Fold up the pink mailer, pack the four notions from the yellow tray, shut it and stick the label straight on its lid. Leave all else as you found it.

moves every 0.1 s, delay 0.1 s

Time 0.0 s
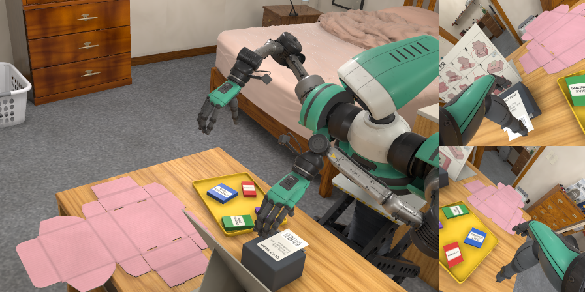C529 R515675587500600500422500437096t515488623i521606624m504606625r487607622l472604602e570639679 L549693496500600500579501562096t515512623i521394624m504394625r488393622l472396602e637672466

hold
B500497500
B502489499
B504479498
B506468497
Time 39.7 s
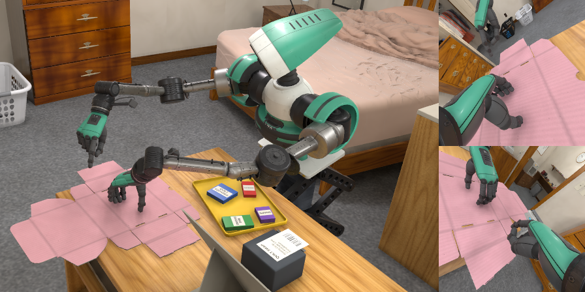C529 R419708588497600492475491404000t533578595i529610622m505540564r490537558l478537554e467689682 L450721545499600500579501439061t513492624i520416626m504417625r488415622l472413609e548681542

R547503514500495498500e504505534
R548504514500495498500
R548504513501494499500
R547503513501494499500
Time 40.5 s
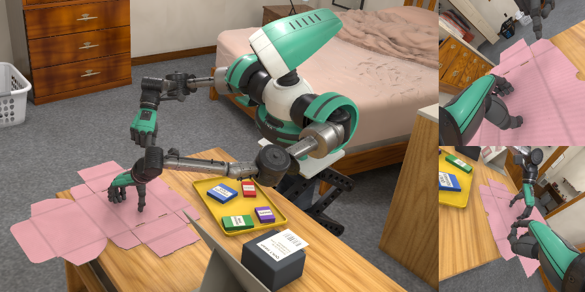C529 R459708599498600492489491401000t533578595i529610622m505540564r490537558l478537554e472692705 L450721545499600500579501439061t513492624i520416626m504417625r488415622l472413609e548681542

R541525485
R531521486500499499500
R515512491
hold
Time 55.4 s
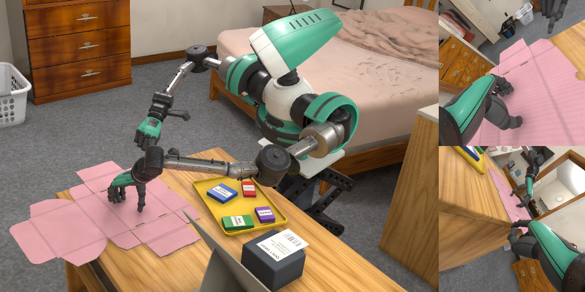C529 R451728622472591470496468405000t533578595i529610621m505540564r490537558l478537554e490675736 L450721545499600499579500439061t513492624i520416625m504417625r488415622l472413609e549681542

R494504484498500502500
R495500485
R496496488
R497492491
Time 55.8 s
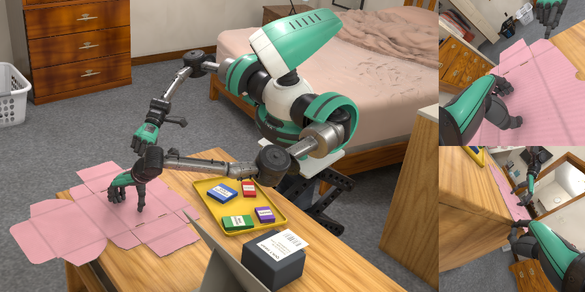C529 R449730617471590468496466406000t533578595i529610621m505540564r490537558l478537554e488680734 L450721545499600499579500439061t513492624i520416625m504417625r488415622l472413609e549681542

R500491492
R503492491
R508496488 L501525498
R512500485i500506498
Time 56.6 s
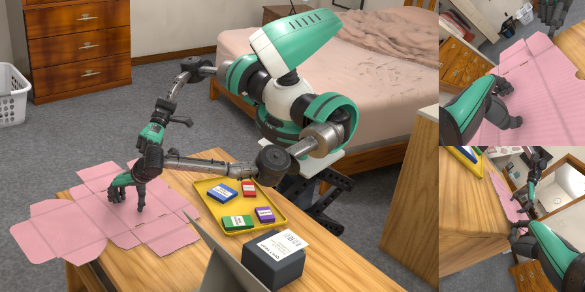C529 R455726610470590468496466406000t533578595i528607623m505540564r490537558l478537554e485685730 L450721545499600499579500439061t513492624i520416625m504417625r488415622l472413609e549681542

R512501482e494513487
R512500480
R512497478499500500500i504516494
R509493478499500502500i505518493
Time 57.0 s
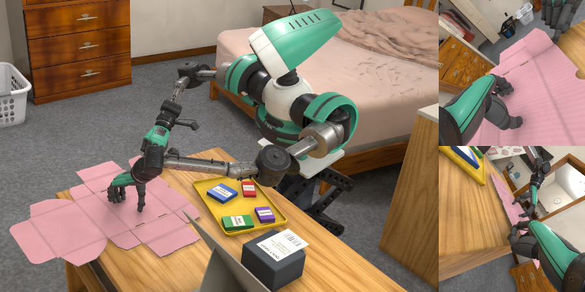C529 R460726605470590468496466406000t533578595i526600625m505540564r490537558l478537554e483690726 L450721545499600499579500439061t512493624i520417625m504418625r488415622l472413609e549682542

R505494484499499502500i505522492
R501497489i505524491
Ri505526490
Ri505527489 L501525501
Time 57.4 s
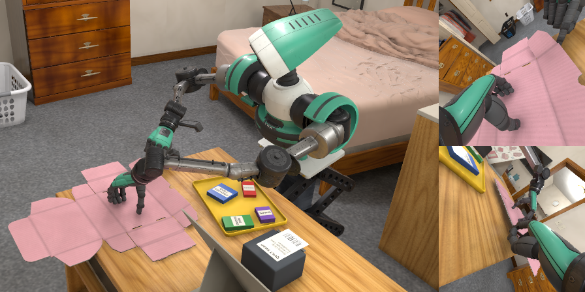C529 R463723600468589467497464407000t533578595i527595625m505540564r490537558l478537554e482693723 L450722544498600499579501439062t506496623i519420625m504418625r488415622l472413609e549682542

R499501494500501500500i505531487
R497502502500504500500i505532487 Lt509493501
R494501508501507499500i505532486
R491496502
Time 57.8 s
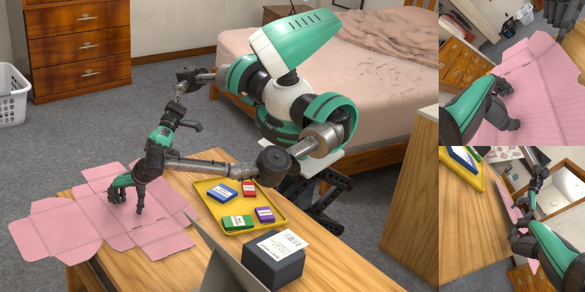C529 R462723602467588467495463407000t533578595i528604623m505540564r490537558l478537554e482692724 L450722544498600499579501439062t506496623i519420625m504418625r488415622l472413609e549682542

R489489492i503518489
R487485484501501499500i502515490
R486484478502501497500 Lt509495501
R488485471503500494500i498506495
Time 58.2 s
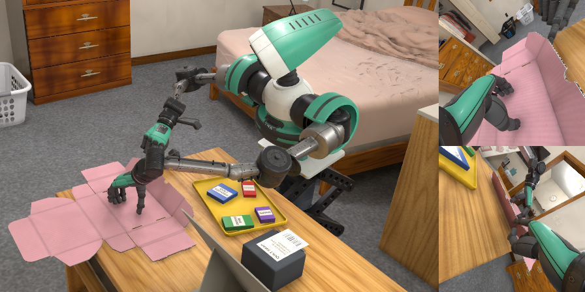C529 R459720601467589470490465407000t533578595i533624614m505540564r490537558l478537554e481693722 L450722544498600499579501439062t506495623i520419625m504417625r488415622l472413609e549682542

R489487466505500492500i497504497
R491493462506501491500i497502498
R491498462505501492500i496500500
R491503470505501494500i495498501
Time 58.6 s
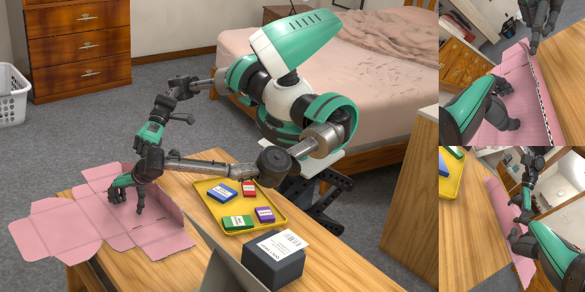C529 R456714589475594476488472405000t533578595i535625613m505540564r490537558l478537554e474697705 L450721544498600499579501439062t506495623i519419625m504417625r488415622l472413609e549682542

R490508480505502495500i493498502
R491511488504502496500i494499502
Ri493499501
Ri493501500
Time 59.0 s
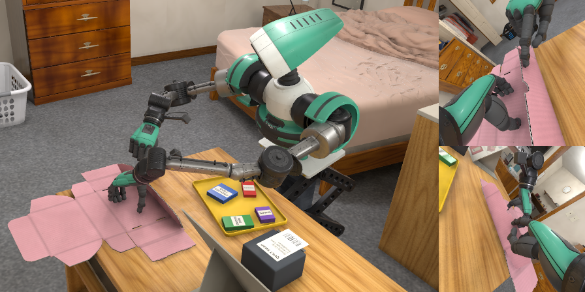C529 R455712582481595476488474404000t533578595i534616618m505540564r490537558l478537554e472698696 L450721544496600500580504439061t508494623i519420625m503417625r488415622l472413609e550682541

Ri493501500
R492515495i492500501
R491516494507503498500i492499501
R489518492i491500501
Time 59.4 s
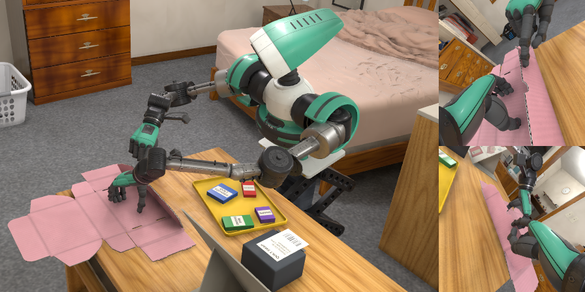C529 R456712581482595475488472405000t533578595i532615619m505540564r490537558l478537554e472699696 L450721544496600501580504439061t508494623i519420625m503417625r488415622l472413609e550682541

R488519492508503497500i492499501
R488521492508503496500i492498502
R497502498500500500500i495494503 L496505497501500500500t509497502i501500500
Lt509495502
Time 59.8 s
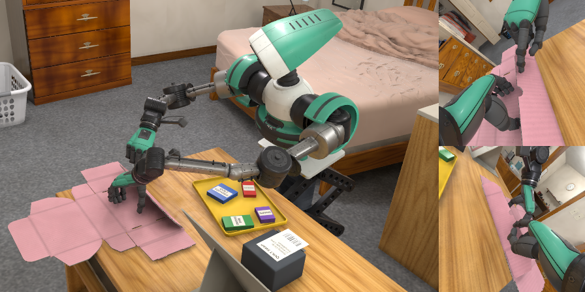C529 R453716579484597479486477404000t533578595i525616619m505540564r490537558l478537554e472699693 L450721545498600500579501439063t508494623i521416625m504417625r488415622l472413609e549682542

Ri497493503 L498505498t509495501m500499500
Ri499495502 Lt507494501
Ri500496501 Lt507493501
Ri501496501 Lt507493501
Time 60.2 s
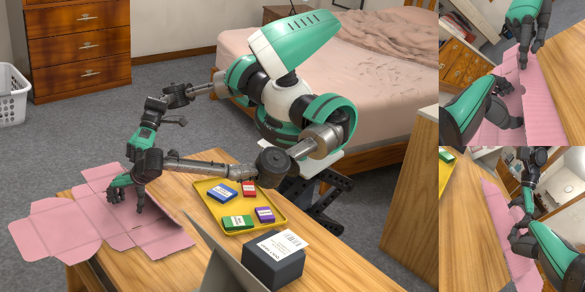C529 R454715580483596477488474404000t533578595i523610622m505540564r490537558l478537554e472699694 L449721544497600500579502439063t513494624i521416626m504415625r488415622l472413609e549682541

Ri501497501 Lt507493500
Ri502498500
L499509501
R499503500i502499500 L499512501t505494500
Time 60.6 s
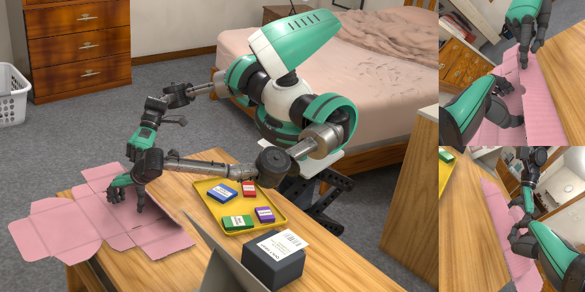C529 R454715580483596477488475404000t533578595i524608622m505540564r490537558l478537554e472699695 L449721544497600500579502439061t516491625i521416625m504415625r488415622l472413609e549682542

Ri503500500 L500515501
Ri503500500 L500517501
Ri504500500 L499519500t505493500
Ri503501500 L499520500
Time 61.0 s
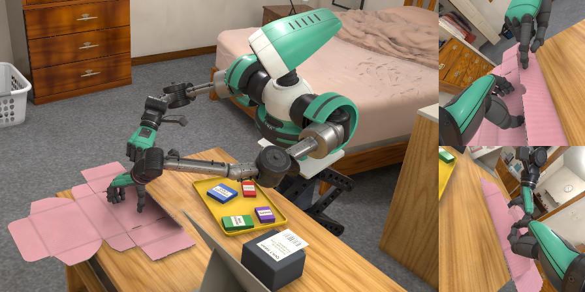C529 R454715580483596477487475404000t533578595i528608622m505540564r490537558l478537554e472699695 L450721544497600499579502439061t515492624i521416626m504415625r488415622l472413609e549682542

Lt506492500
Ri500502499
Ri499502499 Lt506491501
hold
Ri498503499 L500520499t506490501i499500500
R498497499502501494500 L500521499
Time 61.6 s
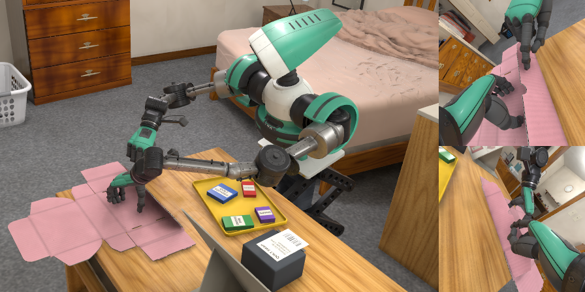C529 R454715580483596477488475404000t533578595i531608622m505540564r490537558l478537554e472699695 L449721544498600499579501439062t515492624i521416625m504415625r488415622l472413609e548681542

R498490500503502487500i498503499
R493477503504505487500i498503499 L499521499
R487467506505507492500 Lt507490501
R473471510505507496500
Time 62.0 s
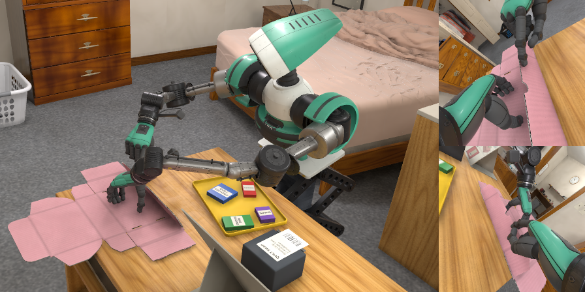C529 R454710581494598480482479404000t533578595i530610621m505540564r490537558l478537554e471697693 L450721544498600499579500439061t514492624i521416625m504415625r488415622l472413609e548681542

R459485512504506498500i500499500
R449497512503506499500i500498501 Lt507490500
R448502511503505499500 Lt507490500i501500500
R449510506503504499500 Lt507489500
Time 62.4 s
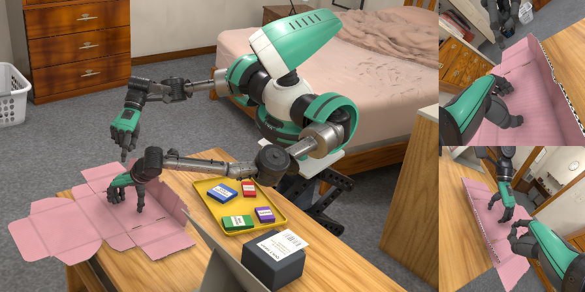C529 R440702587496599486473485405000t533578595i528611621m505540564r490537558l478537554e469692691 L450721544499600498579500439061t515492624i520416625m504415625r488415622l472413609e548681543

R450519500503504499500
R451525497503504499500
R452527496503503500500
R461534496502502500500
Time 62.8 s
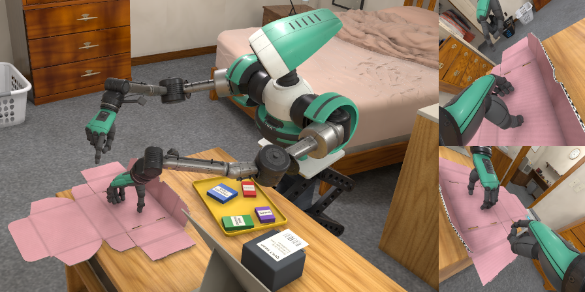C529 R421708589498599490467490406000t533578595i528610622m505540564r490537558l478537554e468691685 L450721544499600498579500439061t515491624i521416625m504415625r488415622l472413609e548681542

R473541495 Lm500501500
R485534496501501501500e502506495
R493517497 Lt506489500
hold
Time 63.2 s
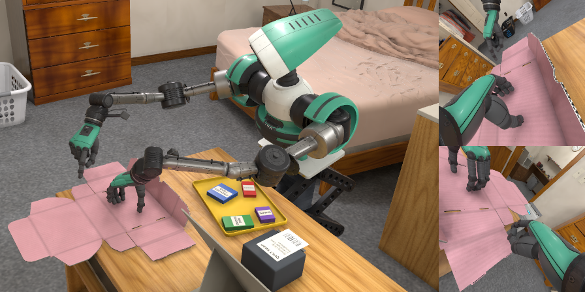C529 R409721588498600492466492406000t533578595i528610622m505540564r490537558l478537554e468692678 L450721544499600498579500439061t515492624i521416625m504416625r488415622l472413609e548681542

Lt506488501
Lm500500501
R496511499495500496500
R494522499489500491500
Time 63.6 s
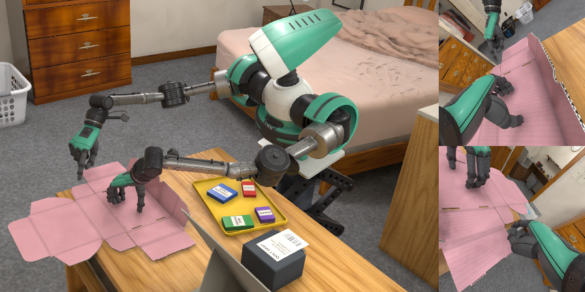C529 R409721588497600492465492407000t533578595i528610622m505540564r490537558l478537554e468692679 L450721544499600498579500439060t515491625i521416625m504416625r488415622l472413609e548681543

R494527499486500489500 Lt506488500
R497523497486500489500
R501516494488500491500 Lm500499499
R504511490490501493500 Lt506488499
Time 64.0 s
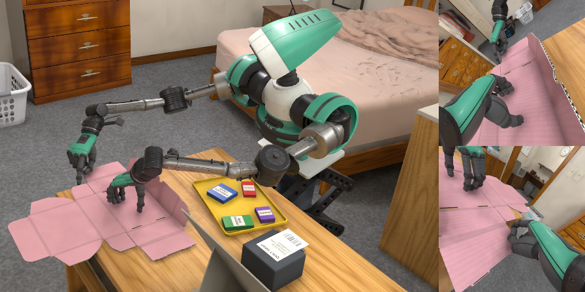C529 R409729588510596475464480409000t533578595i528610622m505540564r490537558l478537554e470698679 L450721544499600498579500439060t515491625i521416625m504416626r488415622l472413609e548681542

R504505490493501495500
R503500492495500496500t499501500
R501495494497500497500
R501494494498499498500i502502499 Li499500500m500500501
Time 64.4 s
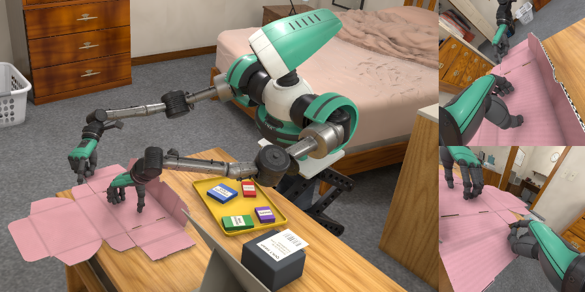C529 R411730584516592464461472412000t533578594i527608622m505540564r490537558l478537554e472702678 L450721544499600499579500439061t515491624i521416625m504415625r488415622l472413609e548681542

R501492494498499498500i503504498 Lt506487500
R502491494498499498500i504505498
R502489494
R502490494501499500500i505506498
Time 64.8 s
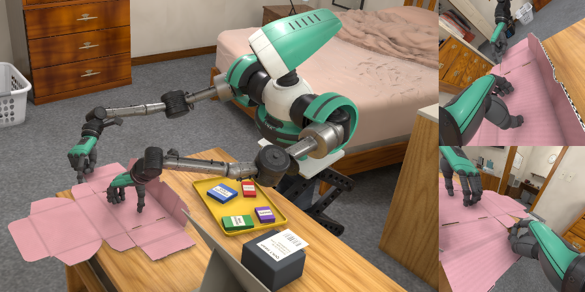C529 R411726584519590461460471413000t532579595i525606623m505540564r490537558l478537554e472701678 L450721544498600499579500439061t515492624i521416625m504415625r488415622l472413609e548681542

R503492492500499500500i506506498
R503494492497499498500i506506498 Lt506486500
R503495492497499497500i504504498
R503494491 Lm500501500
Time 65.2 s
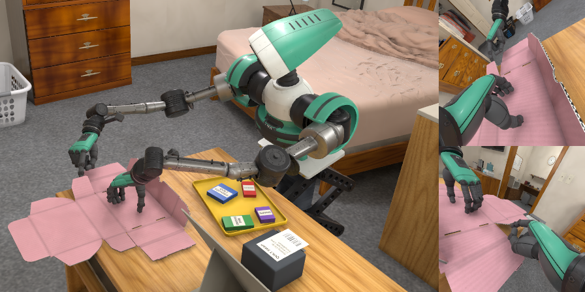C529 R413722581520589459460469414000t532579595i530611621m505540564r490537558l478537554e471700678 L450721544498600499579501439061t515491624i521416625m504415625r488415622l472413609e548681542

R506494487502500501500
R509494483504500503500i500501500
R511493481508499506500i499500500 Lm499501500
R511492480512499508500i499499501
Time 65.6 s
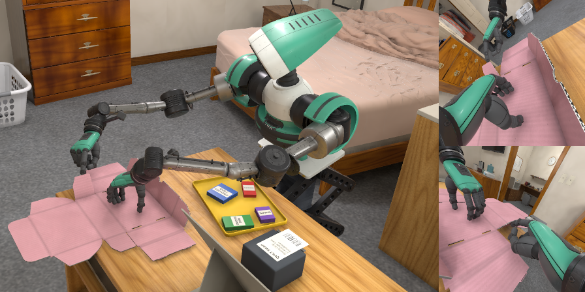C529 R416719577519590460461470413000t532579595i532613620m505540564r490537558l478537554e471699676 L450721544498600499579500439061t515491624i521416625m504415625r488415622l472413609e548681542

R512494479513500509500i499499500e496483488 Li501500500m499502500
R514498477511500508500i499499500
R514504477510500507500i499499500
R512508479510499507500i500499501 Lt506486501m500501500
